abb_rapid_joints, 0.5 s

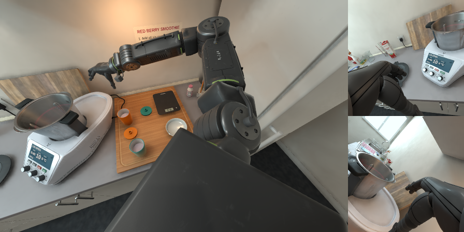R joints 114 64 -124 105 62 -17 39, 607 -251 353, 38 18 -91, 82 39 42, 81, tips 13 -10 103, 20 89 104, 5 90 105, -8 34 56, -18 32 51. L joints 72 67 -59 87 89 -67 13, 575 362 352, -7 -24 -97, -99 15 4, 78, tips 12 6 105, 17 -85 105, 3 -85 105, -11 -85 102, -24 -85 87. Torso joints 941. Base. Head -57 54. Camera 95 -61 692, 32 -50 -81, -84 -55 0
T_ROB_R: MoveAbsJ [114.5,64.5,-124.1,104.9,62.3,-17.4,38.6], vmax, fine, tool0;
T_ROB_R: g_MoveTo 80.6;
T_ROB_R: Set_thumb [12.6,-10.5,103.2];
T_ROB_R: Set_index [19.9,89.0,104.4];
T_ROB_R: Set_middle [5.3,89.6,105.5];
T_ROB_R: Set_ring [-8.4,33.7,55.7];
T_ROB_R: Set_little [-18.1,32.4,50.6];
T_ROB_L: MoveAbsJ [71.8,67.3,-59.1,87.0,88.9,-66.6,12.7], vmax, fine, tool0;
T_ROB_L: g_MoveTo 78.1;
T_ROB_L: Set_thumb [12.2,6.0,104.6];
T_ROB_L: Set_index [17.4,-84.7,105.2];
T_ROB_L: Set_middle [2.9,-84.6,105.1];
T_ROB_L: Set_ring [-11.0,-84.9,102.3];
T_ROB_L: Set_little [-23.8,-84.9,87.5];
Set_torso [940.5];
Set_base [0.0,0.0,0.0];
Set_head [-56.8,53.6];

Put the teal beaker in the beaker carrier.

T_ROB_R: MoveAbsJ [112.2,63.6,-121.3,106.8,62.9,-19.3,37.8], vmax, fine, tool0;
T_ROB_R: g_MoveTo 80.5;
T_ROB_R: Set_thumb [12.6,-10.5,103.4];
T_ROB_R: Set_index [20.0,89.1,104.4];
T_ROB_R: Set_middle [5.5,89.2,105.4];
T_ROB_R: Set_ring [-8.5,33.7,56.5];
T_ROB_R: Set_little [-17.7,32.5,51.2];
T_ROB_L: MoveAbsJ [71.9,67.3,-59.1,86.9,88.9,-66.8,12.7], vmax, fine, tool0;
T_ROB_L: g_MoveTo 77.9;
T_ROB_L: Set_thumb [11.8,6.5,104.7];
T_ROB_L: Set_index [17.5,-84.7,105.2];
T_ROB_L: Set_middle [2.9,-84.8,105.1];
T_ROB_L: Set_ring [-11.0,-85.1,102.2];
T_ROB_L: Set_little [-23.8,-85.2,87.4];
Set_torso [939.7];
Set_base [0.0,0.2,0.0];
